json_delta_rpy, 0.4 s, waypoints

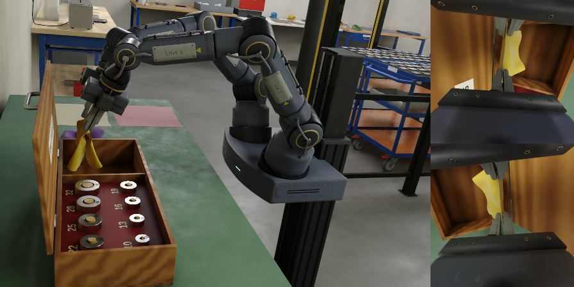R 664 72 193, 40 15 -90, 92 -1 40, 5. L 664 161 192, 39 -15 -91, -92 1 -40, 2. Base. Camera 723 1292 616, -32 -87 -37, -95 30 12

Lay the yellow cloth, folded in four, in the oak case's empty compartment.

{"right": {"position": {"x": 37.1, "y": -0.1, "z": -70.6}, "rotation": {"roll": -0.5, "pitch": -11.2, "yaw": 0.1}, "grip": 0.06}, "left": {"position": {"x": 37.6, "y": 0.3, "z": -70.3}, "rotation": {"roll": -0.2, "pitch": -11.4, "yaw": 0.2}, "grip": 0.05}}
